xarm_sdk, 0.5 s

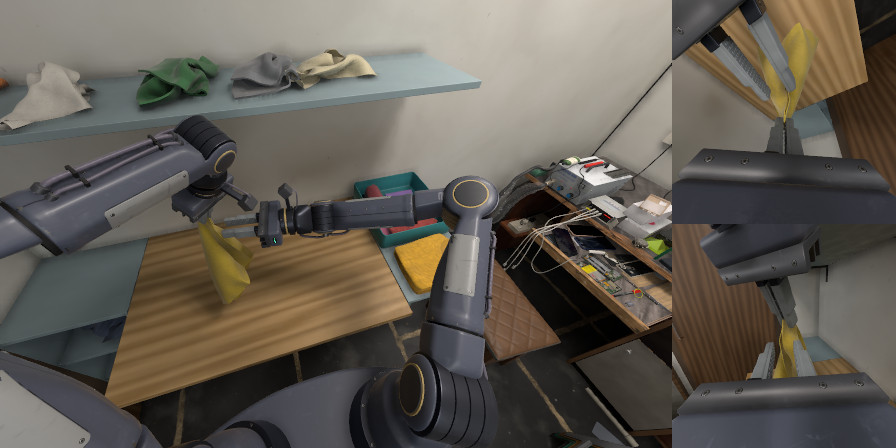R 489 111 1143, 13 99 -1, 99 -13 0, 26. L 504 156 1177, 29 36 -88, -77 63 0, 2. Base. Camera 50 -22 1570, 65 -19 -73, -28 -96 0
right.set_servo_cartesian([489.1, 111.2, 1142.8, -141.6, -89.6, 44.1])
right.set_gripper_position(204)
left.set_servo_cartesian([504.1, 155.6, 1176.8, 179.7, 27.9, -129.5])
left.set_gripper_position(19)
base.move(0.0, 0.0, 0.0)

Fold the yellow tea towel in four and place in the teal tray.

right.set_servo_cartesian([491.1, 124.2, 1144.3, -138.5, -89.6, 41.0])
left.set_servo_cartesian([504.1, 155.4, 1176.9, 179.7, 27.9, -129.6])
left.set_gripper_position(16)
base.move(0.1, 0.0, 0.0)
